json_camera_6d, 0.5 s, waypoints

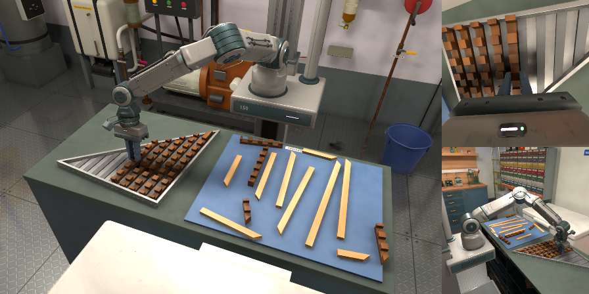R -298 33 1142, 1 90 43, -89 -18 42, 18. Base. Camera 791, 0 -77 -63
{"arm": {"position": [-0.298, 0.033, 1.142], "rotation": [-0.461, 0.383, -0.800, -0.887, -0.184, 0.423], "gripper": 0.018}, "base": [0.000, 0.000, 0.000]}

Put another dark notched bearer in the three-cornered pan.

{"arm": {"position": [-0.301, 0.042, 1.145], "rotation": [-0.441, 0.388, -0.810, -0.894, -0.273, 0.356], "gripper": 0.000}, "base": [0.000, 0.000, 0.000]}
